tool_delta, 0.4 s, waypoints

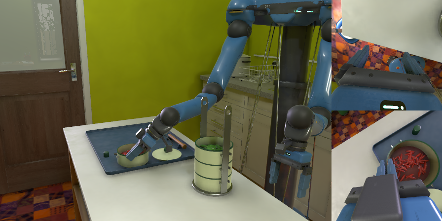R -140 475 1044, -69 72 -3, -4 0 100, 10. L 382 472 808, -12 99 -11, -49 4 87, 94. Base. Camera 533, 0 27 96, 100 0 0

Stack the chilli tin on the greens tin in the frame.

R502500497500500500490 L500500500 B500500500
